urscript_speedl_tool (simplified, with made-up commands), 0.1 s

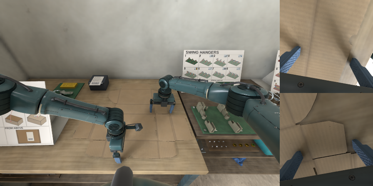R 128 527 479, -2 100 0, 100 2 -2, 110. L -86 527 257, 0 100 2, -2 2 -100, 110. Base. Camera 540, 0 63 78, 100 0 0

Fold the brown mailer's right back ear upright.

right: speedl(in_tool([0.000, -0.011, -0.019, 0.00, 0.00, 0.00]), a=5)
right: rq_move(0)
left: speedl(in_tool([-0.001, -0.010, -0.020, 0.00, 0.00, 0.00]), a=5)
left: rq_move(0)
set_base([0.000, 0.000, 0.00])
